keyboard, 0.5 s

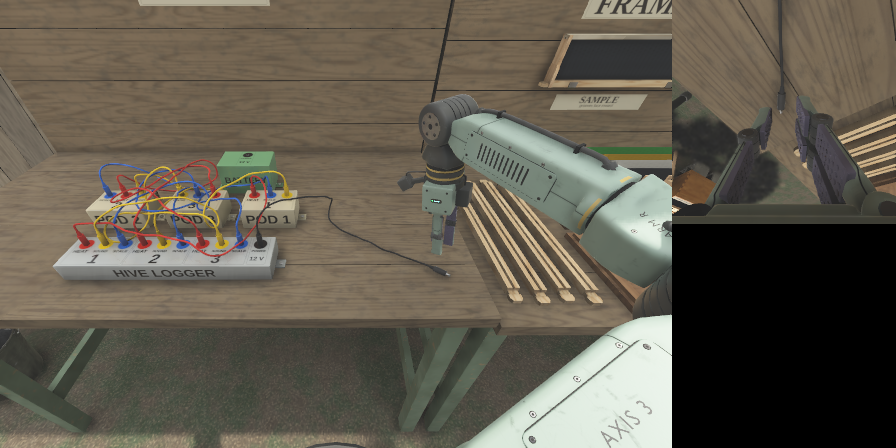R 214 418 442, 15 99 -9, 53 0 85, 26. Base. Head 0 40. Camera 502, 0 64 77, 100 0 0

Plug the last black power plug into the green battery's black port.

> d1 f55 s3 e3
